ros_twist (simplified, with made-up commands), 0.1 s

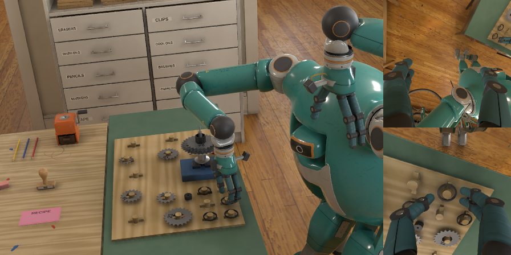R 354 -124 43, 0 3 -100, -2 100 3, 49, tips 0 -34 145, 12 32 146, -12 32 146. L 302 320 470, 0 0 -100, 0 -100 0, 126, tips 0 75 145, 12 -74 147, -12 -74 147. Base. Camera 1024 1226 1092, -34 -81 -47, -90 42 -7

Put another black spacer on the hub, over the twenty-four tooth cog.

right_twist: {linear: {x: -0.002, y: -0.010, z: -0.019}, angular: {x: 0.00, y: 0.00, z: 0.00}}
right_gripper: {position: 0.049}
right_thumb: {thumb_x: 0.000, thumb_y: 0.000, thumb_z: 0.000}
right_index: {index_x: 0.000, index_y: 0.000, index_z: 0.000}
right_middle: {middle_x: 0.000, middle_y: 0.000, middle_z: 0.000}
left_twist: {linear: {x: 0.000, y: 0.000, z: 0.000}, angular: {x: 0.00, y: 0.00, z: 0.00}}
left_gripper: {position: 0.126}
left_thumb: {thumb_x: 0.000, thumb_y: 0.000, thumb_z: 0.000}
left_index: {index_x: 0.000, index_y: 0.000, index_z: 0.000}
left_middle: {middle_x: 0.000, middle_y: 0.000, middle_z: 0.000}
cmd_vel: {linear: {x: 0.000, y: 0.000}, angular: {z: 0.00}}
